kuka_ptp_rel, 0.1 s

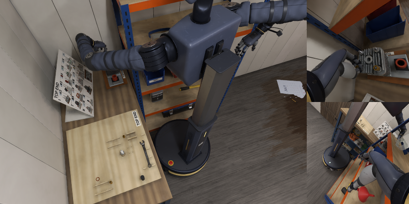R joints 72 143 -118 115 123 -70 -132, 17 -466 242, 0 0 -100, 13 99 0, 96, tips 15 -12 123, 21 106 124, 4 106 125, -13 107 122, -28 104 102. L joints 64 37 -72 49 108 -63 -80, 639 272 186, 6 4 -100, -22 98 3, 0, tips 19 -42 123, 23 -51 123, 5 -58 124, -11 -43 56, -22 -42 51. Torso joints 932. Base. Camera -430 560 1135, 47 -30 -83, -59 -81 -4

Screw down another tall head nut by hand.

L: PTP_REL {A1 0.01, A2 -0.05, A3 0.01, A4 -0.09, A5 0.00, A6 -0.02, A7 -0.04}
L: SET_thumb({thumb_x -1.5, thumb_y 1.2, thumb_z 0.6})
